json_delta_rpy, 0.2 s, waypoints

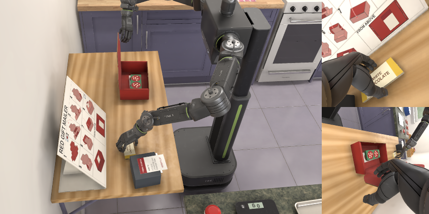R 539 -192 192, 47 -3 -88, -36 91 -22, 57, tips 12 4 104, 17 74 105, 4 74 105, -10 75 102, -23 76 91. L 546 421 17, 0 0 -100, -99 -12 0, 59, tips 13 -4 105, 17 -77 106, 4 -74 105, -11 -74 102, -22 -68 93. Base. Camera 565 1305 1200, -12 -68 -72, -99 12 5

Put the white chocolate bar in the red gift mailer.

{"right": {"position": {"x": -0.2, "y": 0.0, "z": 0.1}, "thumb": {"thumb_x": 0.1, "thumb_y": 0.5, "thumb_z": 0.0}, "index": {"index_x": -0.1, "index_y": -0.4, "index_z": -0.3}, "middle": {"middle_x": 0.0, "middle_y": 0.2, "middle_z": 0.0}, "ring": {"ring_x": 0.0, "ring_y": -0.2, "ring_z": 0.1}, "little": {"little_x": -0.1, "little_y": 0.1, "little_z": 0.0}}, "left": {"position": {"x": 0.0, "y": 0.4, "z": -3.0}, "rotation": {"roll": 0.0, "pitch": -0.1, "yaw": 0.0}, "grip": 0.65, "thumb": {"thumb_x": 0.0, "thumb_y": -4.0, "thumb_z": 0.0}, "index": {"index_x": 0.0, "index_y": 3.0, "index_z": 0.0}, "middle": {"middle_x": 0.0, "middle_y": 5.0, "middle_z": 0.0}, "ring": {"ring_x": 0.0, "ring_y": 5.0, "ring_z": 0.0}, "little": {"little_x": -1.0, "little_y": -3.0, "little_z": -1.2}}, "base": {"forward": 0.0, "left": -0.1, "turn_left": 0.0}}
